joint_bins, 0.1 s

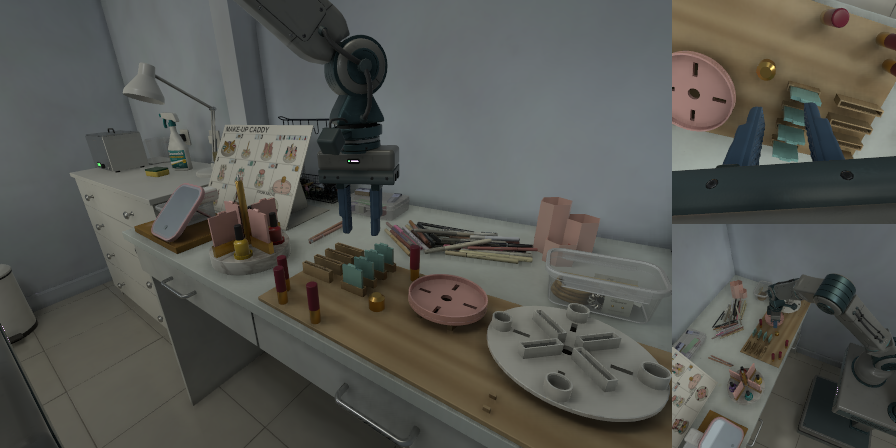R joints -18 43 -40 102 35 48 -57, 569 -97 151, 0 0 -100, -31 95 0, 34. Torso joints 513. Base. Camera 177 -368 349, 72 59 -37, 61 -79 -7

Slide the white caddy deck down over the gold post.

139 133 128 122 131 131 125 80 128 128 128 128
